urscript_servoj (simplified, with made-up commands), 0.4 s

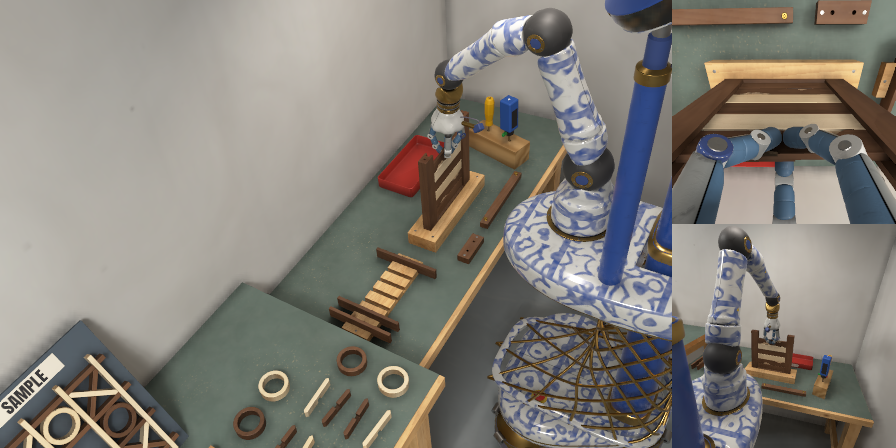R joints -5 14 -15 118 6 44 -73, 456 -57 243, 7 0 -100, 51 86 3, 8, tips 0 -11 145, 9 3 144, -13 8 146. Torso joints 536. Base. Camera -239 1208 1395, 49 -53 -69, -82 -55 -15
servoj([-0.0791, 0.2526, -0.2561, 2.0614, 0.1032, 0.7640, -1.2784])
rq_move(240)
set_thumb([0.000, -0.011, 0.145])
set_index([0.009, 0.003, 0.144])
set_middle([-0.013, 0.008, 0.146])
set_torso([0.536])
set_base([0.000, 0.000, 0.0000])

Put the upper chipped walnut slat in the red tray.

servoj([-0.0832, 0.2162, -0.2594, 2.0347, 0.0859, 0.8252, -1.2645])
rq_move(255)
set_thumb([0.000, -0.007, 0.142])
set_index([0.003, 0.004, 0.142])
set_middle([-0.003, 0.001, 0.140])
set_base([0.000, 0.000, 0.0004])
